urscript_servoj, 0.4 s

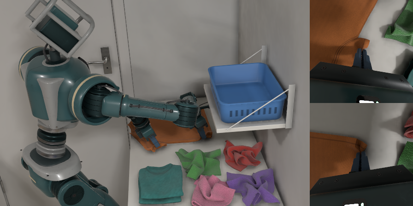R joints 73 42 -97 88 -121 66 -109, 544 -240 779, 29 -10 -95, -27 -96 2, 3. L joints 32 -7 -73 95 10 -95 55, 349 -149 788, 37 -17 -91, -39 -92 1, 4. Torso joints 375. Base. Camera -594 -1406 1845, 53 70 -48, 77 -64 -8
servoj([1.2715, 0.7278, -1.6895, 1.5367, -2.1129, 1.1488, -1.8994]) # right
rq_move(247) # right
servoj([0.5665, -0.1270, -1.2728, 1.6530, 0.1828, -1.6604, 0.9528]) # left
rq_move(247) # left
set_torso([0.375])
set_base([0.000, 0.000, 0.0000])

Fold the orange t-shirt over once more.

servoj([1.3170, 0.6541, -1.6935, 1.4974, -2.0954, 1.2653, -1.8761]) # right
rq_move(255) # right
servoj([0.5931, -0.0516, -1.1718, 1.7783, 0.2814, -1.6839, 0.8808]) # left
rq_move(242) # left
set_base([0.000, 0.000, 0.0004])
